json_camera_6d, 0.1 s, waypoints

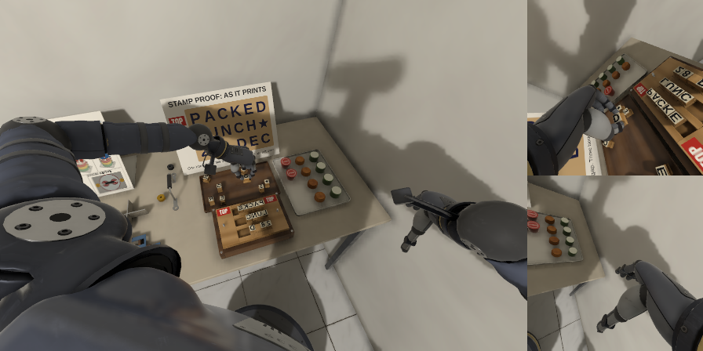R 328 109 482, 0 61 79, 49 -69 53, 96, tips 15 -12 123, 21 106 124, 4 106 125, -13 107 122, -28 104 102. L -59 2 741, 6 60 80, -98 20 -7, 6, tips 15 -32 124, 16 -60 125, 7 -45 62, -10 -42 56, -22 -42 51. Base. Head 29 52. Camera 709, 0 -61 -79
{"right": {"position": [0.328, 0.109, 0.482], "rotation": [-0.871, -0.389, 0.301, 0.492, -0.688, 0.533], "gripper": 0.096, "thumb": [0.015, -0.012, 0.123], "index": [0.021, 0.106, 0.124], "middle": [0.004, 0.106, 0.125], "ring": [-0.013, 0.107, 0.122], "little": [-0.028, 0.104, 0.102]}, "left": {"position": [-0.059, 0.002, 0.741], "rotation": [0.198, 0.779, -0.594, -0.978, 0.196, -0.070], "gripper": 0.006, "thumb": [0.015, -0.032, 0.124], "index": [0.016, -0.060, 0.125], "middle": [0.007, -0.045, 0.062], "ring": [-0.010, -0.042, 0.056], "little": [-0.022, -0.042, 0.051]}, "base": [0.000, 0.000, 0.000], "head": [0.514, 0.912]}

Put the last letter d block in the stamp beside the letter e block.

{"right": {"position": [0.328, 0.109, 0.482], "rotation": [-0.871, -0.389, 0.301, 0.492, -0.688, 0.534], "gripper": 0.096, "thumb": [0.015, -0.012, 0.123], "index": [0.021, 0.106, 0.124], "middle": [0.004, 0.106, 0.125], "ring": [-0.013, 0.107, 0.122], "little": [-0.028, 0.104, 0.102]}, "left": {"position": [-0.067, 0.019, 0.728], "rotation": [-0.114, 0.789, -0.603, -0.990, -0.040, 0.135], "gripper": 0.000, "thumb": [0.016, -0.043, 0.121], "index": [0.018, -0.050, 0.122], "middle": [0.006, -0.045, 0.062], "ring": [-0.010, -0.042, 0.056], "little": [-0.021, -0.041, 0.051]}, "base": [0.000, 0.000, -0.001], "head": [0.514, 0.912]}
